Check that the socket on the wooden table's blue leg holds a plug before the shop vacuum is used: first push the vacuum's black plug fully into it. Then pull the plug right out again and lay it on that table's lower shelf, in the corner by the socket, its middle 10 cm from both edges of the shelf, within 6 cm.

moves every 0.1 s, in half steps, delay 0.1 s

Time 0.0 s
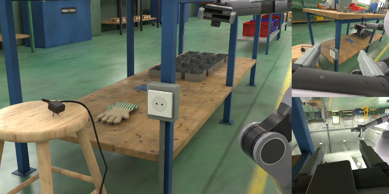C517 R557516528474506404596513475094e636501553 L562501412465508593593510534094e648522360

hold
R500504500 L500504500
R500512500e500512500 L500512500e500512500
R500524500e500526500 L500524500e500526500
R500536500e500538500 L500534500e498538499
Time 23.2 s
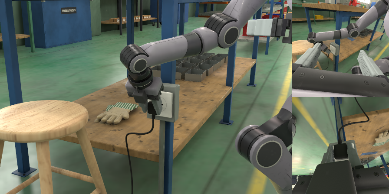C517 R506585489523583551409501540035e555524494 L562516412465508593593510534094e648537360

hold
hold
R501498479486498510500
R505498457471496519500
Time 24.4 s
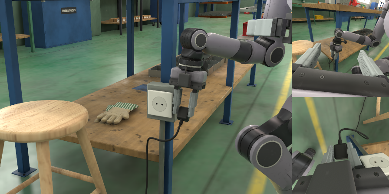C517 R531583477487598486409494541035e597542514 L562516412465508593593510534094e648537360

R577508586477514511500e632468563
R558518601484514509500e610460554
R538528610489514507500e580458549
R518534616492514504500e550464544
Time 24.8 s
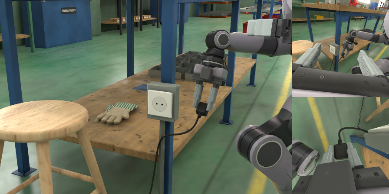C517 R545585495478594473414495551035e625536527 L562516412465508593593510534094e648537360

R498542614495514502500
R478546611494514504500
R457546603492512504500
R438544596488512504500
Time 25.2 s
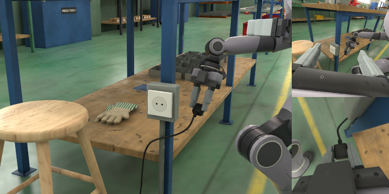C517 R545593516474592470419496558035e630531536 L562516412465508593593510534094e648537360

R422542584485512505500e422514520
R409540573484512509500e409518509
R399536558482514513500
R394532550482516515500
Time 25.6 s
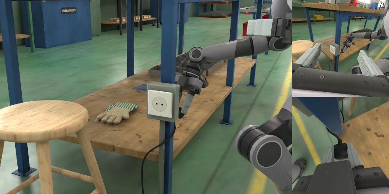C517 R527603535466586461424500565035e615533541 L562516412465508593593510534094e648537360

R399526537484518515500
R408522528486516514500
R426518519491514512500
R441512514492512510500
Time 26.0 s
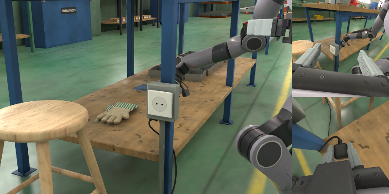C517 R507608543454577456432501573035e593534540 L562516412465509593593510534094e648537360

R466508506495510507500
hold
hold
hold
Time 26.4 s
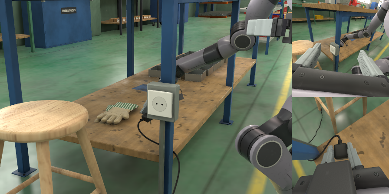C517 R501609544449574457436500577035e583532538 L562516412465508593593510534094e648537360

hold
hold
hold
R499508502e496508499 L500508500e500508500
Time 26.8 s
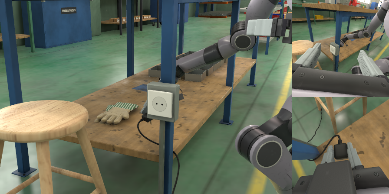C517 R501609544449574457436500577035e584532538 L562516412465508593593510534094e648537360

R499524502e496524499 L500524500e500524500
R500542500e496538499 L500542500e502538501
R500552500e492542499 L500552500e504544501
R500550500e492540499 L500552500e504544501
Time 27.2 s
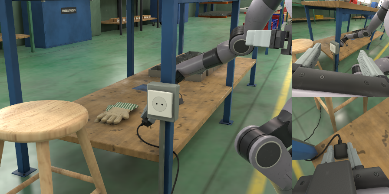C517 R501616544449574457436500577035e583536538 L562522412465508593593510534094e648541360

R500544500e496540500 L500546500e502542501
R500534500e506542502 L500534500e496542499
R500520500e512534502 Le494532498
R503506499
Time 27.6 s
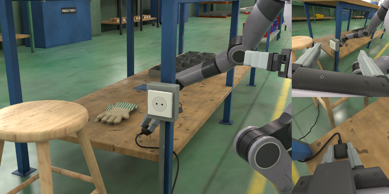C517 R500623544448574457436500577035e582545538 L562530412465508593593510534094e648550360

hold
L500502500
hold
R500502500
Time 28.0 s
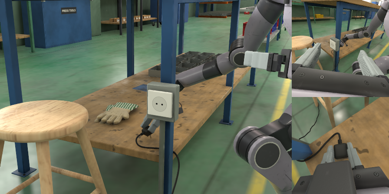C517 R501624544448574457436500577035e584547538 L562530412465508593593510534094e648552360

R500506500
R500510500
R500512500
R503512499
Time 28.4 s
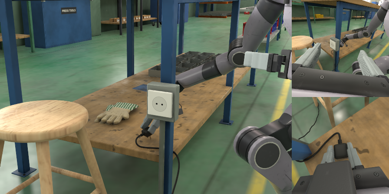C517 R501625544448574457436500577035e583547538 L562531412465508593593510534094e648552360

R501514498
R501514498
R500514500
R502500501
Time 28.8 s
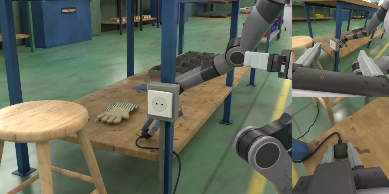C517 R500627544448574457436500577035e580546537 L562530412465508593593510534094e648552360

hold
hold
hold
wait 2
R500502500500498500510
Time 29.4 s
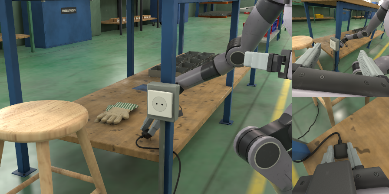C517 R501627544448574457436500577035e581547537 L562531412465508593593510534094e648552360

R502502501500498500504
R502502501501500498507
hold
hold
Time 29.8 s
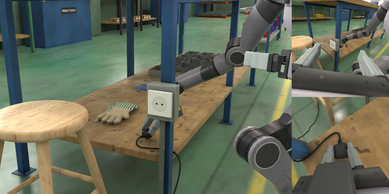C517 R501627544449574456435500576035e580546537 L562531412465508593593510534094e648552360

hold
R498500499500500500503
hold
R499500502500500500504
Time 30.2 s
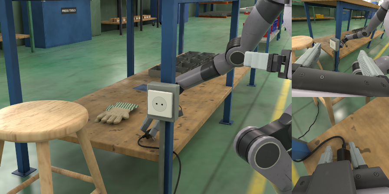C517 R501627544449574457436501577045e580546537 L562531412465508593593510534094e648552360

hold
R500500500500500500504
hold
R500502500500500500504
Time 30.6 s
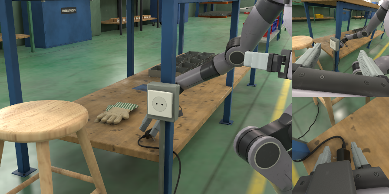C517 R501627544449574457436501577053e580546537 L562531412465508593593510534094e648552360

hold
R500500500500500500506
hold
R502496501500500500511
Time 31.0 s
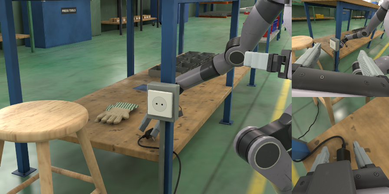C517 R501627544449574457436501577063e580546537 L562531412465508593593510534094e648552360

R505486504
R510474508
R515464512
R520458514
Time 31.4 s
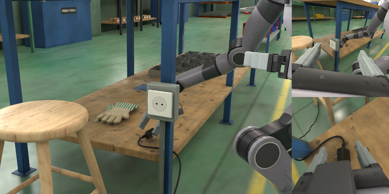C517 R501625545449574457436501577074e584547538 L562531412465508593593510534094e648552360

R532448518
R545444521
R557446524
R564452522
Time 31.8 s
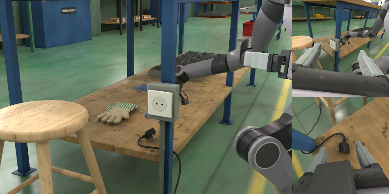C517 R508614549449575457436501577074e596547542 L562531412465508593593510534094e648552360

R563460519
R558470517
R548478516
R535486509
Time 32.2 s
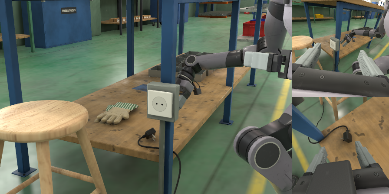C517 R521606553449574457436501577074e611545546 L562531412465508593593510534094e648552360

R518492504
hold
hold
hold
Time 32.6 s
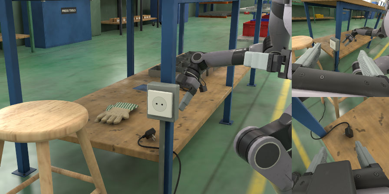C517 R526604554449574456436501577074e616545546 L562531412465508593593510534094e648552360

hold
hold
hold
hold
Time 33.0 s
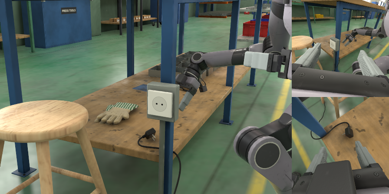C517 R526604554449574456436501576074e615545546 L562531412465508593593510534094e648552360

hold
hold
hold
hold
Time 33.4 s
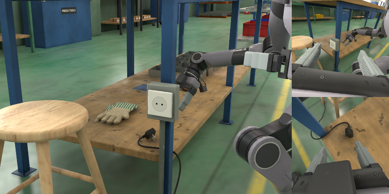C517 R526604554449574456436501576074e615545546 L562531412465508593593510534094e648552360

done
